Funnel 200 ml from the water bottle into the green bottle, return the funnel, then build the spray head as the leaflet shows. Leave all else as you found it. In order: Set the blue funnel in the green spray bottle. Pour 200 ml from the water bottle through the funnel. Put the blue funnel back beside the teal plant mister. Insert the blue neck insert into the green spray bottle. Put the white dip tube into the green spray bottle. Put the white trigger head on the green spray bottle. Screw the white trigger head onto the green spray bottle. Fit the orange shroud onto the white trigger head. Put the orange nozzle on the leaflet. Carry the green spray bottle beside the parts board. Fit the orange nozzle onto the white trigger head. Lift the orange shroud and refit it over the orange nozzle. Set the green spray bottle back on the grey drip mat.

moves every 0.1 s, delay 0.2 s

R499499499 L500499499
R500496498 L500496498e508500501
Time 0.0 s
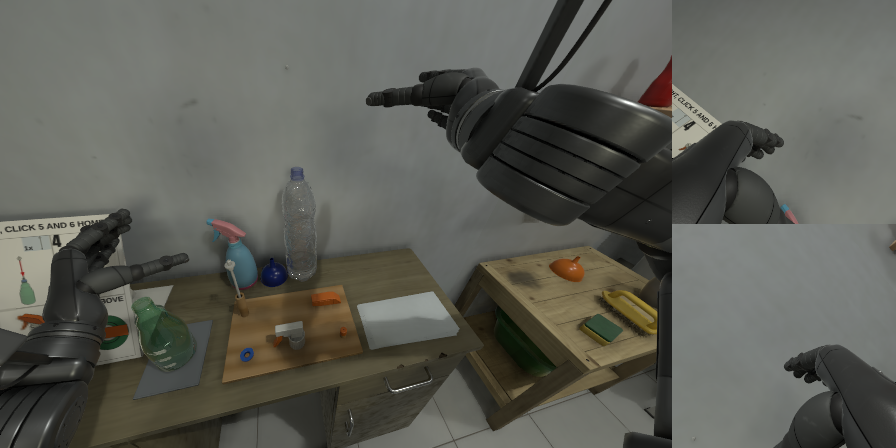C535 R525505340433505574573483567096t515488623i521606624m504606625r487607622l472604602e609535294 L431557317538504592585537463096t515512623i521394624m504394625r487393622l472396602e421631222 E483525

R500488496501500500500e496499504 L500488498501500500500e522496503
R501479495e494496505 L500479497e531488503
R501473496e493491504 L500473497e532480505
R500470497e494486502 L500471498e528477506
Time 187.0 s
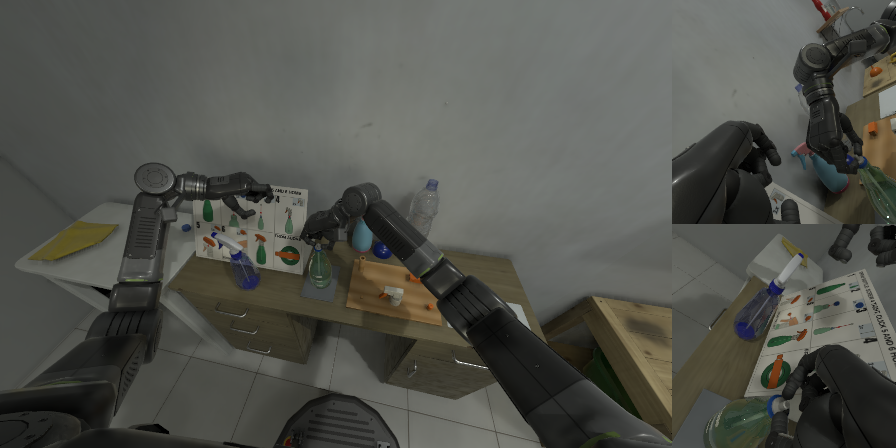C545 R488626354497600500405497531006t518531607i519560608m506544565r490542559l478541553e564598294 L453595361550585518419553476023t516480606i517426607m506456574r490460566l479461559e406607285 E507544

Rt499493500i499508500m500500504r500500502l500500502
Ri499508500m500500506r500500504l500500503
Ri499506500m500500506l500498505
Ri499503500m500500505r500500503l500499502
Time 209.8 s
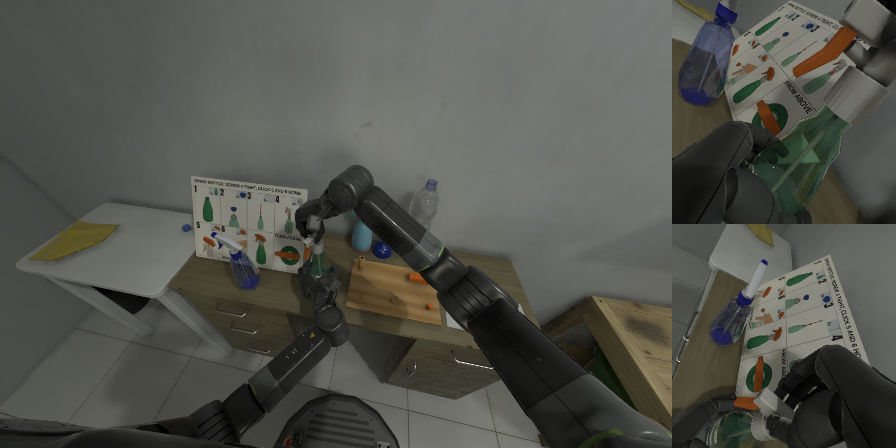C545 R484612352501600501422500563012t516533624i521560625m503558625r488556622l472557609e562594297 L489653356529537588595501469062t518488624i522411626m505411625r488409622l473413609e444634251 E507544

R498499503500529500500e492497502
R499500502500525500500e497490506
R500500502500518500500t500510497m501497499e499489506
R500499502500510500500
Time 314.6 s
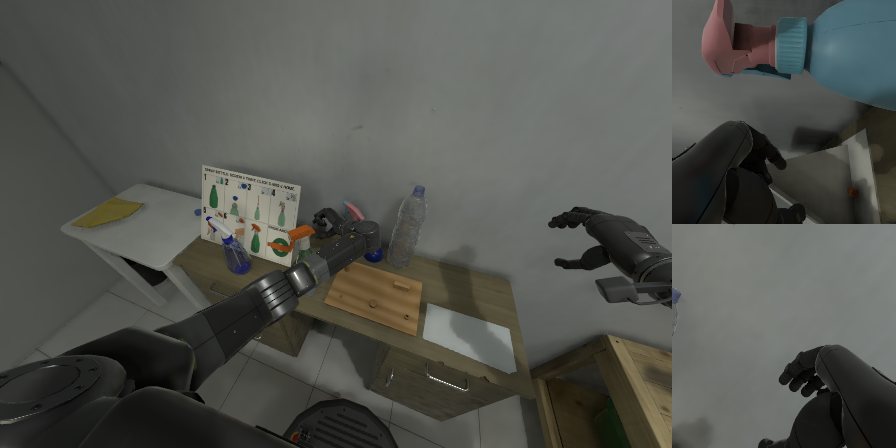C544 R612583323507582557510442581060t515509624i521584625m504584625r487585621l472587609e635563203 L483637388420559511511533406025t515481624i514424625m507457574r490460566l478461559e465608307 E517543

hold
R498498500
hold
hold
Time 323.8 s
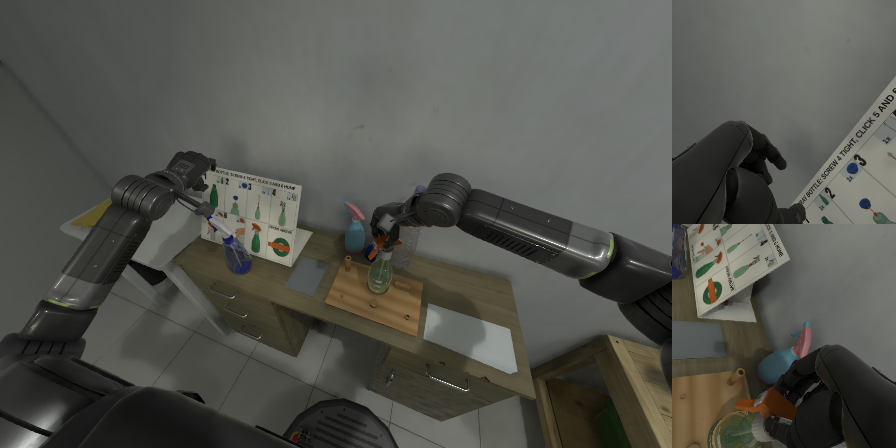C544 R532608346500600500455500589017t516531624i522564625m504562625r487559622l472560609e608563278 L410584387478571567466559427025t515481624i514424625m507457574r490460566l478461559e384597272 E517543

hold
Rt500536483r501493497
hold
hold
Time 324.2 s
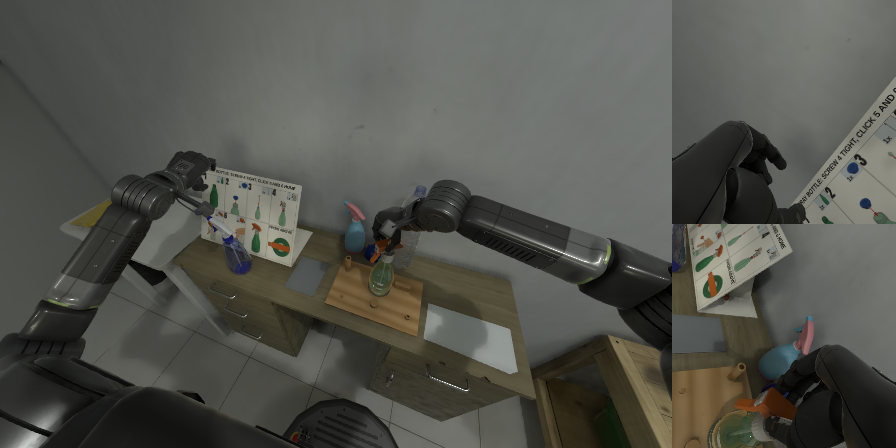C544 R533610346500600500455500589017t516531624i522564625m504562625r487559622l472560609e608564278 L410584387478571567466559427025t515481624i514424625m507457574r490460566l478461559e384597272 E517543

hold
R501499499
R501500499
R501501499
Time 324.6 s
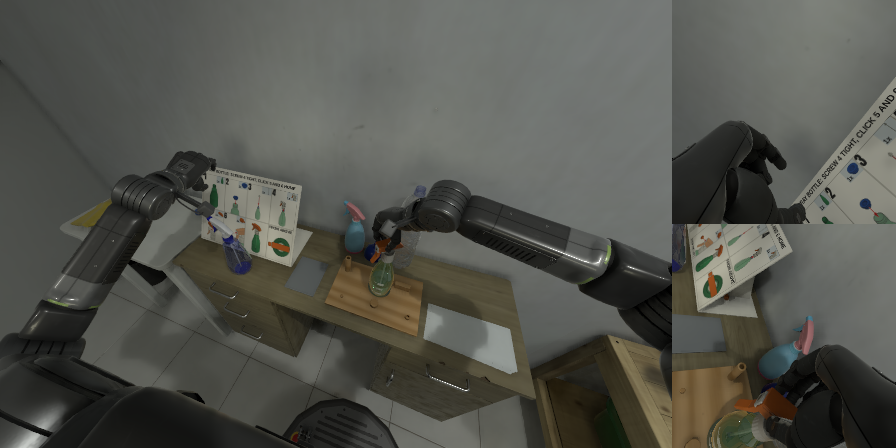C544 R533610346500600500455500589017t516531624i522564625m504562625r487560622l472560609e608564278 L410584387478571567466559427025t515481624i514424625m507457574r490460566l478461559e384597272 E517543

R501502499
R501502498
R500502498
R501503498
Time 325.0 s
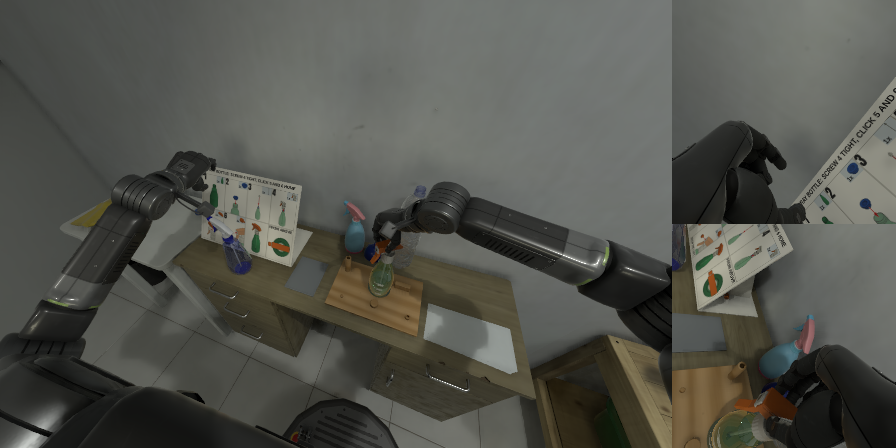C544 R533611346500600500455500589017t516531624i522564625m504562625r487559622l472560609e608564278 L410584387478571567466559427025t515481624i514424625m507457574r490460566l478461559e384597272 E517543

R501504499
R502498499
hold
hold
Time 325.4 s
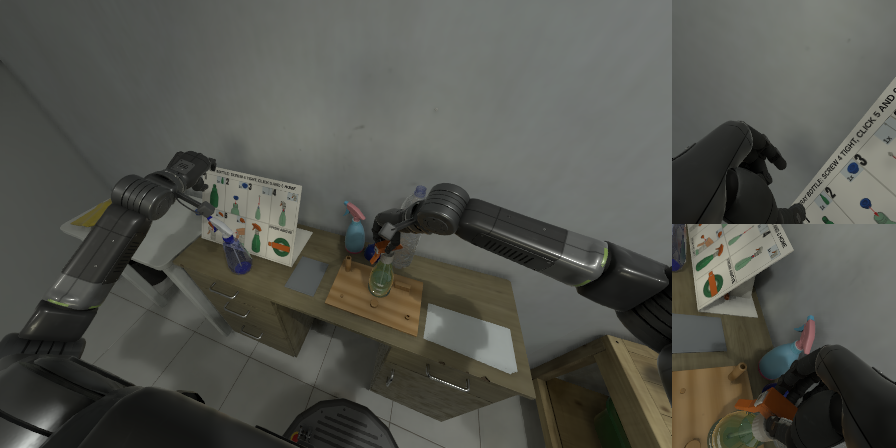C544 R533611347500600500455500589017t516531624i522564625m504562625r487559622l472560609e608565278 L411584387478571567466559427025t515481624i514424625m507457574r490460566l478461559e385597272 E517543

hold
hold
hold
L512506495498500503500t500496500i499504499
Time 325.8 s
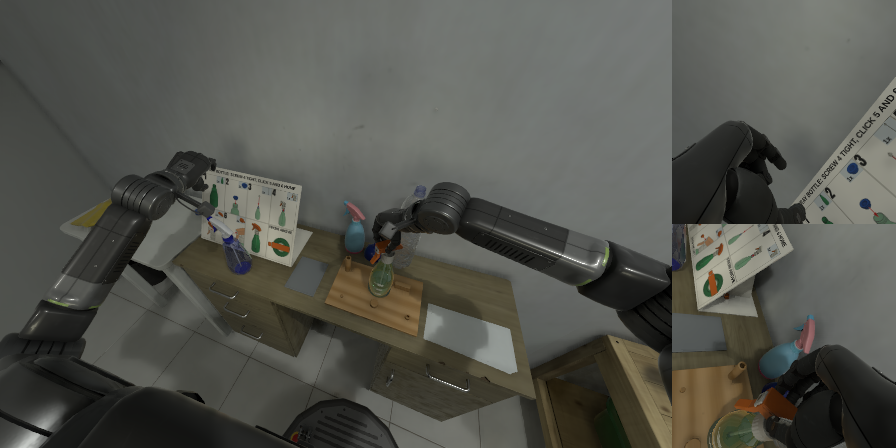C544 R533611346500600500455500589017t516531624i522563625m504562625r487559622l472560609e608564278 L410584387478571567466559427025t515481624i514424625m507457574r490460566l478461559e384597272 E517543

L524514491495500505500
L535521488492500507500t500496500
L539524487491501508500t500497500i499503500
L541527486491501509500
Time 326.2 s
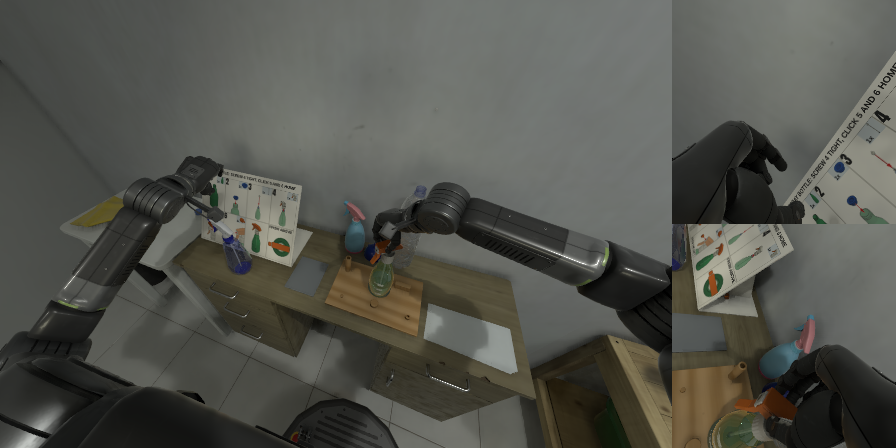C544 R533611346500600500455500589017t516531624i522564625m504562625r487559622l472560609e608565278 L416589385475573564463554424020t515477624i514427624m507457574r490460566l478461559e386598273 E517543

L541527487491500508500
L541527489492500508500t500497499
L542527491493500507500t502484496i501515496m500500498r500500498l501500498
L542527493493501507500t500501500i499500499m499500500r499500500l501500500
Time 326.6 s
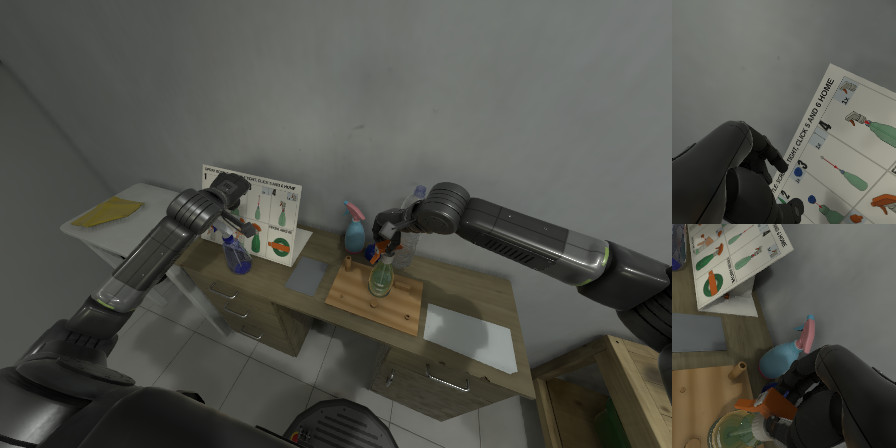C544 R533611346500600500455500589017t516531624i522563625m504562625r487559622l472560609e608564278 L434602379465577553457538418017t515475624i514429625m507457574r490460566l478461559e392603280 E517543

L543528495494501506500t501490498i500511497m500500499r500500499l500500499
L542528497494500506500t499509502i498494502m500500501r500500501l500500501
Rt500535484 L542529498495500505500
L542528500496500504500
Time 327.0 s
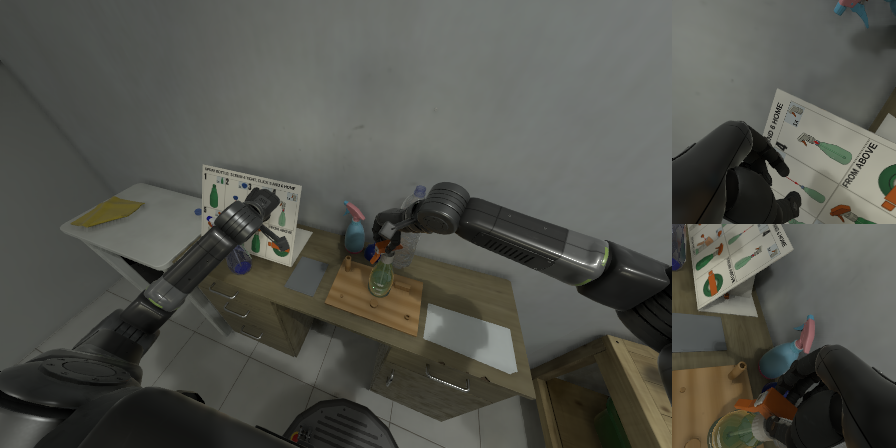C544 R533611346500600500455500589017t516531624i522564625m504562625r487559622l472560609e608564278 L451614377458578547454526415005t516467623i515437623m506457573r490460565l479461559e405611286 E517543

L542529501496500504500
L542528502497500504500
L541528504497500504500
L536525512495500507500
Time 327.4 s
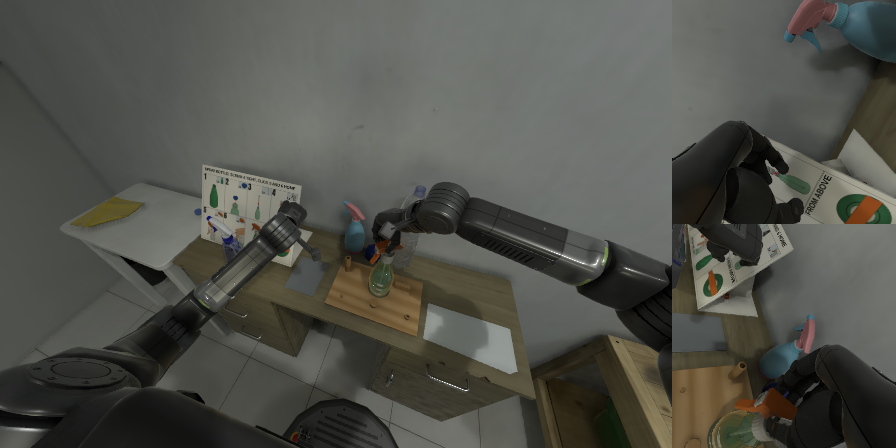C544 R533611346500600500455500589017t516531624i522563625m504562625r487559622l472560609e607564278 L467626378453578542453518414016t515475624i514431625m506457574r490460566l479461559e420617291 E517543

L529522521493499510500
L517519530492499514500
L505519533492499515500
L492524528497499515500
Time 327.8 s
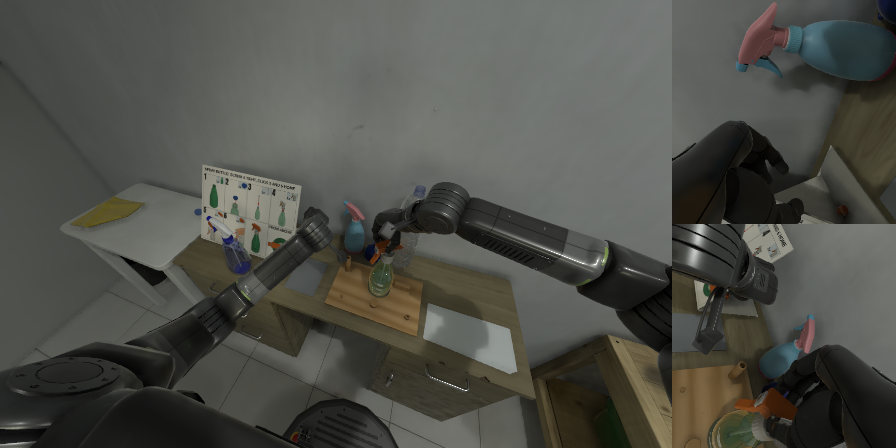C544 R532611346500600500455500589017t516531624i522563625m504562625r487559622l472560609e607564278 L478636386442574534452503412017t515475624i514431625m506457574r490460566l479461559e436616299 E517543

L486533519501500513500
L484535510504500510500
L485531507504500508500
L488524505503500506500
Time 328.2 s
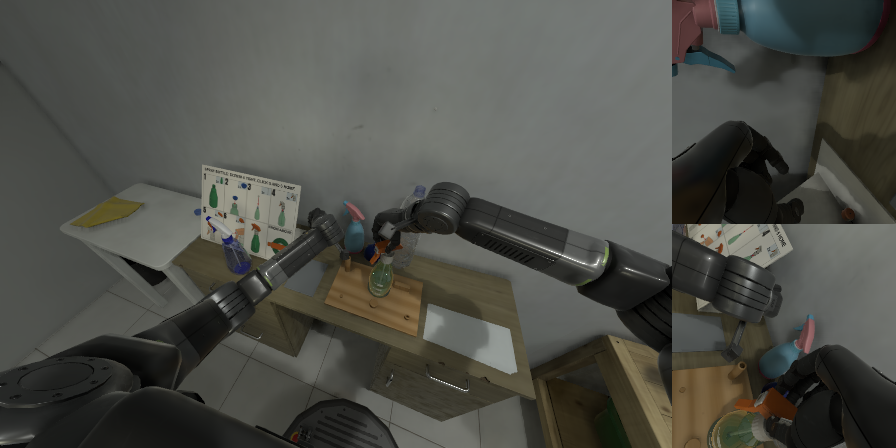C544 R532611346500600500455500589017t516531624i522563625m504562625r487559622l472560609e607564278 L474647395429562532454493411017t515475624i514431625m506457574r490460566l479461559e442614302 E517543

L492518504502500505500
L496509502502501503500
hold
L499499499
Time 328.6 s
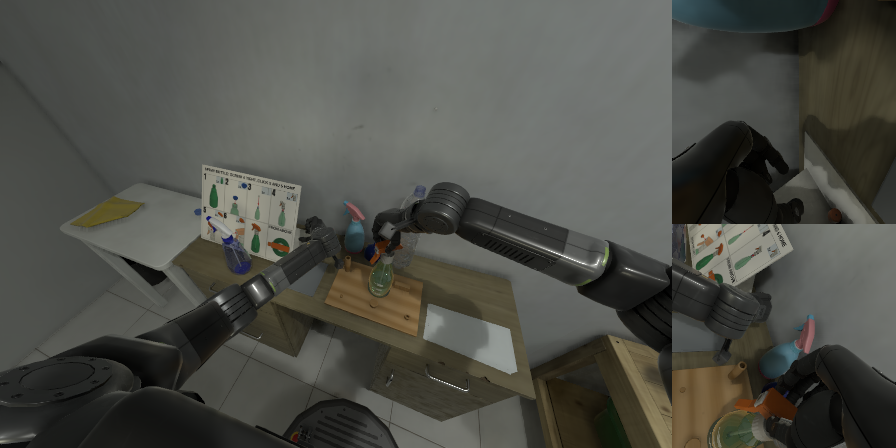C544 R532611346500600500455500589017t516531624i522563625m504562625r487559622l472560609e607564278 L470655397424556534455493411017t515475624i514431625m506457574r490460566l479461559e443615302 E517543

hold
hold
hold
hold
